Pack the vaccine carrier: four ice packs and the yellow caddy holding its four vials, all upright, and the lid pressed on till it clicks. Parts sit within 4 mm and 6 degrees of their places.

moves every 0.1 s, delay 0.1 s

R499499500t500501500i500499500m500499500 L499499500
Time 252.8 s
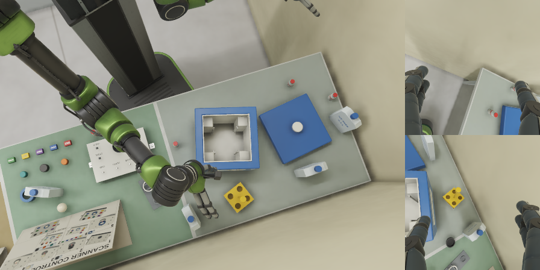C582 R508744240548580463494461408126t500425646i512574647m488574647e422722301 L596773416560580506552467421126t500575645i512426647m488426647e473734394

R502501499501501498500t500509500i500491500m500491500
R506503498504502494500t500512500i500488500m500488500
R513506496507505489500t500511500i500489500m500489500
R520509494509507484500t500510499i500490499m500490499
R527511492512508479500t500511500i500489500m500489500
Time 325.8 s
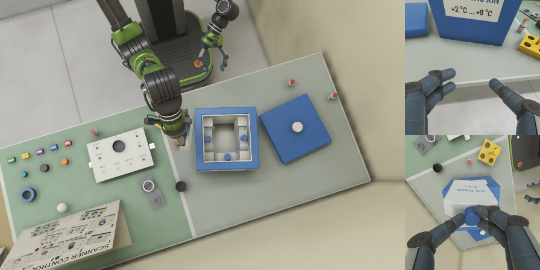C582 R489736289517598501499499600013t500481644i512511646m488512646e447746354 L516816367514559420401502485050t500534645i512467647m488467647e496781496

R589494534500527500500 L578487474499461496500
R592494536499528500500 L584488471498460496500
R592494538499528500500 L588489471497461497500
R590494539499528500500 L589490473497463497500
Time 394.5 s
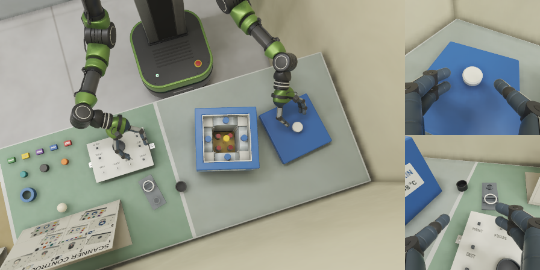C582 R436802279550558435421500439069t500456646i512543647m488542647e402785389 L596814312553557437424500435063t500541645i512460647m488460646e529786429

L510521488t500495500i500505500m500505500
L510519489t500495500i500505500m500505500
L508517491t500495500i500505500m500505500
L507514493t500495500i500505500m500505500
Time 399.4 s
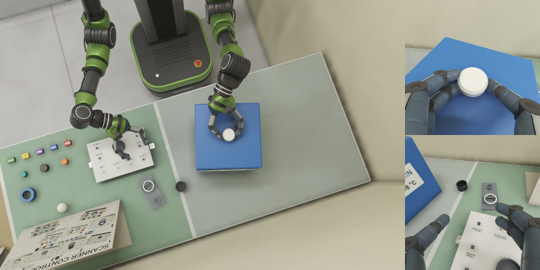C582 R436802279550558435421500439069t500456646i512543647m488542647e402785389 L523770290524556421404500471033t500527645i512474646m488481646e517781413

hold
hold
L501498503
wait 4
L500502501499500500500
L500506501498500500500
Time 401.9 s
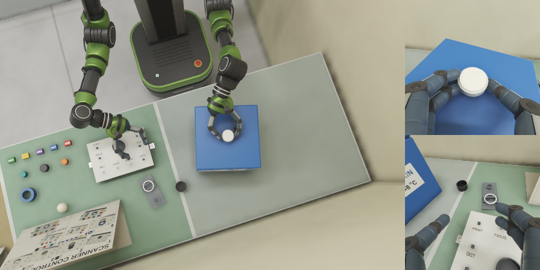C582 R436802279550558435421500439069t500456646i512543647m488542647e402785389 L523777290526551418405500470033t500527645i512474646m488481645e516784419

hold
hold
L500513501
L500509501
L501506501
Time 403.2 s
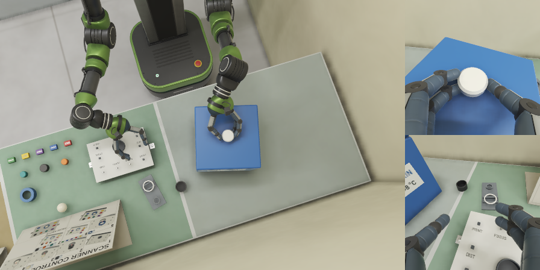C582 R436802279550558435421500439069t500456646i512543647m488542647e402785389 L523776290525553419405500470033t500527644i512474646m488481646e516783418

L501496501t500489497i500510498m500508498
L501497501t500499500i500501500m500501500
Lt500501500i500499500m500498500
L500497501t500502500i500497500m500497500
L499492504t500503500i500496500m500496500
L498485507t500508500i500492500m500487500
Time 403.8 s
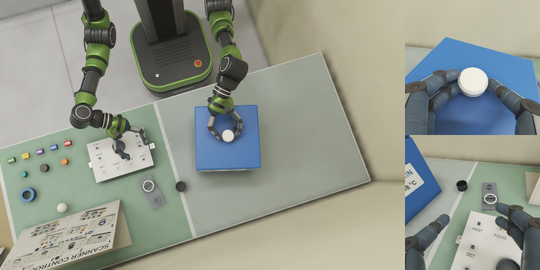C582 R436802279550558435421500439069t500456646i512543647m488542647e402785389 L523776290525553419405500470037t500530645i512472647m488479646e516783418

L497479511t500519500i500485500m500477499
L496475515t500524501i500478500m500469499
L495471519t500518500m500476499
L493465524t500508500m500488499
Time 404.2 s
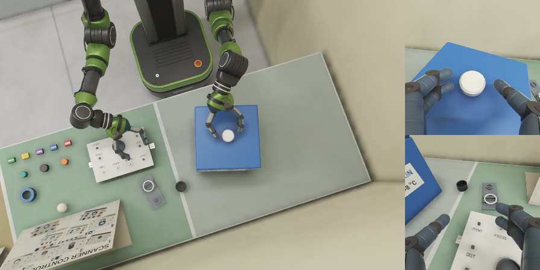C582 R436802279550558435421500439069t500456646i512543647m488542647e402785389 L523770292525553419405500470070t500546645i512458647m488458647e516783418

L491460532m500498500
L489457539
L488459542
L489463540
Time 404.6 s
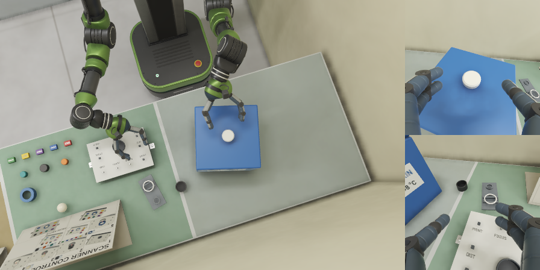C582 R436802279550558435421500439069t500456646i512543647m488542647e402785389 L520759301525553419404500470090t500554645i512448647m488446646e515783418

L491471534
L493478527
L496486518
hold
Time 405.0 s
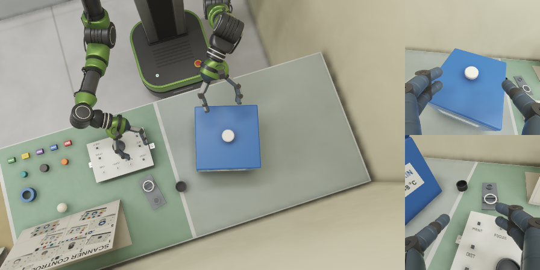C582 R436802279550558435421500439069t500456646i512543647m488542647e402785389 L517749312525553419404500470090t500554645i512447647m488447647e514784419

hold
hold
hold
hold
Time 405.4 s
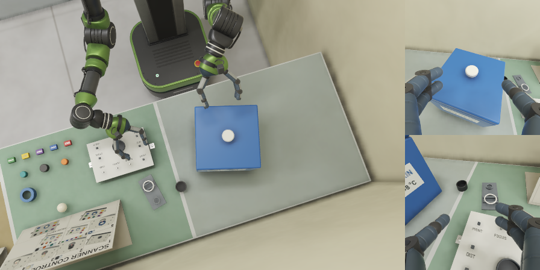C582 R436802279550558435421500439069t500456646i512543647m488542647e402785389 L516747314525553419404500470090t500554645i512447647m488447647e514784419

hold
hold
hold
hold
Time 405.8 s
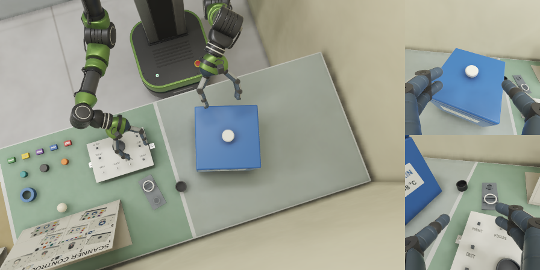C582 R436802279550558435421500439069t500456646i512543647m488542647e402785389 L516747314525553419404500470090t500554645i512447647m488447647e514784419

hold
hold
hold
hold
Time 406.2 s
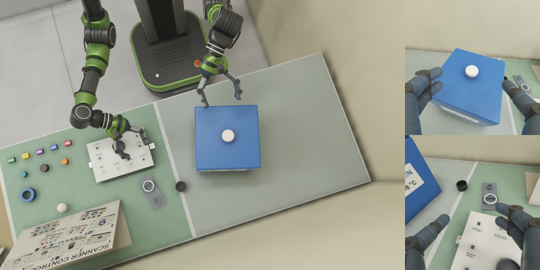C582 R436802279550558435421500439069t500456646i512543647m488542647e402785389 L516747314525553419404500470090t500554645i512447647m488447647e514784419

done
